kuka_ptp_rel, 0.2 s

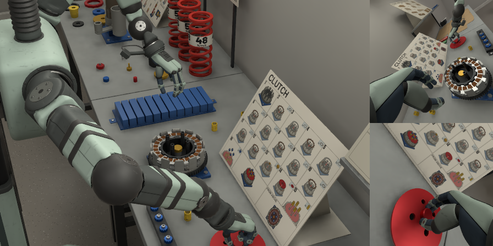R joints 118 80 26 110 17 19 -77, 439 -400 25, -1 -1 -100, 100 4 -1, 21, tips 13 22 104, 20 56 105, 6 57 105, -8 36 47. L joints 143 -10 -12 128 -53 10 -46, 420 70 192, -2 -18 -98, -64 76 -12, 30, tips 12 -18 104, 20 -61 106, 6 -61 105, -8 -34 55. Torso joints 698. Base. Camera 7 -1276 1054, 27 78 -57, 94 -33 -1

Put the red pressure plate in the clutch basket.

R: PTP_REL {A1 6.32, A2 3.57, A3 0.63, A4 0.28, A5 6.54, A6 -5.95, A7 -6.95}
R: GRIP(6.4)
R: SET_thumb({thumb_x 0.4, thumb_y 2.3, thumb_z -0.8})
R: SET_index({index_x -0.4, index_y -1.8, index_z -0.9})
R: SET_middle({middle_x -0.4, middle_y -2.0, middle_z -0.6})
L: PTP_REL {A1 -0.06, A2 0.06, A3 -0.04, A4 -0.04, A5 -0.02, A6 -0.04, A7 -0.04}
L: GRIP(29.8)
